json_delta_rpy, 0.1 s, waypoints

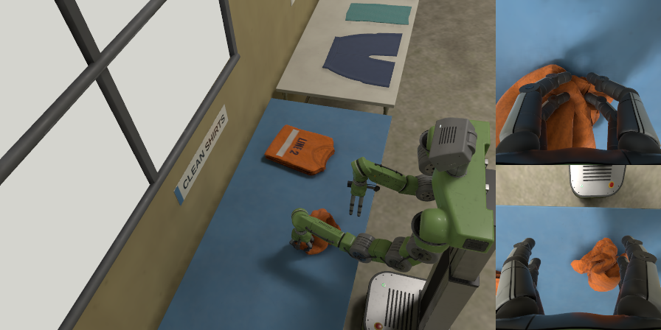R 353 -162 1018, 0 0 -100, 0 100 0, 126, tips 18 -74 147, 18 74 147, -18 74 147, -18 -74 147. L 579 45 845, 0 0 -100, 100 0 0, 21, tips 18 19 146, 18 -18 145, -18 -21 145, -18 19 145. Base. Camera 280 1030 2710, 30 -58 -76, -94 -31 -13

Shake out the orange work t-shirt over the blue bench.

{"right": {"position": {"x": 0.5, "y": 0.3, "z": -0.2}}, "left": {"position": {"x": 0.2, "y": 0.4, "z": -0.9}, "rotation": {"roll": 0.2, "pitch": -0.1, "yaw": 0.0}, "grip": 0.11, "thumb": {"thumb_x": 0.0, "thumb_y": -6.3, "thumb_z": -0.9}, "index": {"index_x": 0.0, "index_y": 8.9, "index_z": -1.9}, "middle": {"middle_x": 0.0, "middle_y": 9.8, "middle_z": -1.8}, "ring": {"ring_x": 0.0, "ring_y": -9.7, "ring_z": -1.8}}, "base": {"forward": -0.2, "left": 0.0, "turn_left": 0.0}}
